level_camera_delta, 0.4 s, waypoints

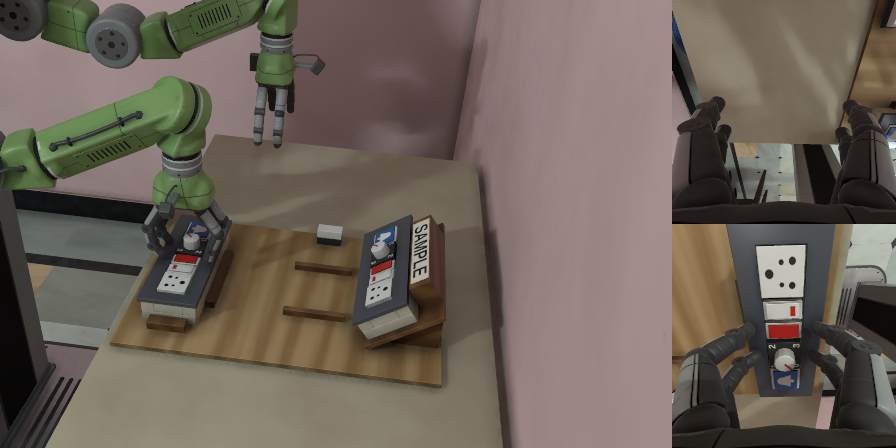R -197 731 982, 0 100 0, -99 0 12, 60, tips 18 -40 147, 18 36 146, -18 36 146, -18 -36 146. L -76 655 1299, 0 100 0, -11 0 -99, 126, tips 18 74 147, 18 -74 147, -18 -74 147, -18 74 147. Base. Camera 805, 4 56 83, 100 -6 0

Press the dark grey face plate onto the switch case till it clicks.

R499507500500500499502t500501500i500503500m500503500r500497501 L500500500500500500500 B500500500
